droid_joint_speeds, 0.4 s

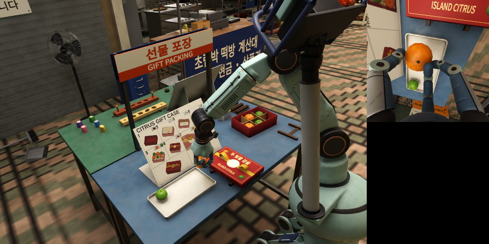R joints -51 18 109 -25 45 -90, 316 336 129, 17 -5 -98, -91 37 -18, 41, tips 0 -59 150, 10 10 148, 11 -5 126. Torso joints 221. Base. Camera -350 893 877, 69 -50 -52, -63 -77 -9

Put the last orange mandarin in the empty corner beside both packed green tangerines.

[0.33, -0.29, 0.41, -0.02, -0.31, 0.76, 0.82, 0.000, 0.000, 0.000, 0.000, 0.000, 0.000, 0.000, 0.000, 0.000, 0.000, 0.000, 0.000, 0.000]
